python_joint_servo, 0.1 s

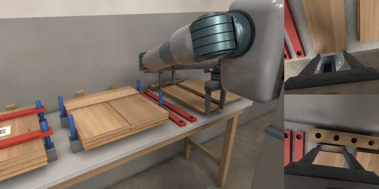R joints 77 18 -91 67 -102 79 -130, 730 -107 37, 4 -1 -100, 0 -100 1, 96. L joints 70 -2 -101 119 -110 90 123, 306 -109 34, -5 0 -100, 0 -100 0, 97. Torso joints 679. Base. Camera -312 680 524, 80 -45 -39, -50 -87 -2
right.servo_j([1.343, 0.309, -1.588, 1.167, -1.778, 1.382, -2.264])
right.gripper.move(0.096)
left.servo_j([1.221, -0.036, -1.767, 2.069, -1.927, 1.563, 2.141])
left.gripper.move(0.097)
torso.move(0.679)
base.move(0.000, 0.000, 0.000)

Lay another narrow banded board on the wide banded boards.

right.servo_j([1.359, 0.313, -1.580, 1.189, -1.738, 1.428, -2.263])
right.gripper.move(0.095)
left.servo_j([1.258, -0.039, -1.750, 2.084, -1.923, 1.586, 2.157])
left.gripper.move(0.096)
torso.move(0.680)
